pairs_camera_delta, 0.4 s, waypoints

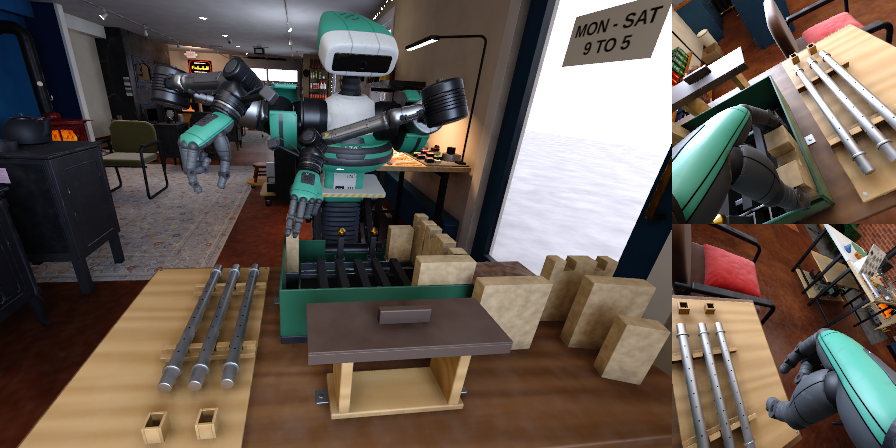R -248 -78 606, -5 93 38, -63 26 -73, 20, tips 15 23 124, 15 71 126, 7 43 74, -10 40 66, -22 39 59. L -110 -1 776, -26 90 34, -11 -38 92, 80, tips 15 0 126, 23 -96 126, 6 -95 126, -10 -43 56, -22 -42 51. Base. Camera 455, 4 -92 -38

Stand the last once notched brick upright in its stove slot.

R: position x=+0 y=+0 z=+0 grip=+1 thumb thumb_x=+0 thumb_y=+0 thumb_z=+0 index index_x=+0 index_y=+0 index_z=-1 middle middle_x=+0 middle_y=+0 middle_z=+0 ring ring_x=+0 ring_y=+0 ring_z=-1 little little_x=+0 little_y=+0 little_z=+0 | L: position x=+0 y=+1 z=+0 grip=-14 thumb thumb_x=+0 thumb_y=-3 thumb_z=+1 index index_x=+0 index_y=+2 index_z=+0 middle middle_x=+0 middle_y=+1 middle_z=+0 ring ring_x=+0 ring_y=+0 ring_z=+0 little little_x=+0 little_y=+0 little_z=+0 | base forward=+0 left=+0 turn_left=+0.0
